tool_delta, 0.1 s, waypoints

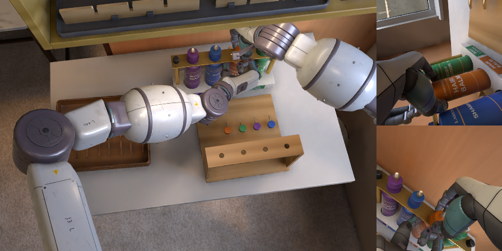R 157 972 593, -1 100 0, -26 0 96, 23, tips 21 36 153, 29 80 154, 6 79 154. L 158 1030 589, -6 38 92, -100 0 -6, 27, tips 21 -25 153, 22 -91 155, 9 -55 78. Base. Camera 1195, 0 94 34, 100 0 0

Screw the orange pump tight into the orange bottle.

R501501501499500571486t504533488i499475491m501487495 L500500500500499500486t504463489i506538488m500500500 B500500500
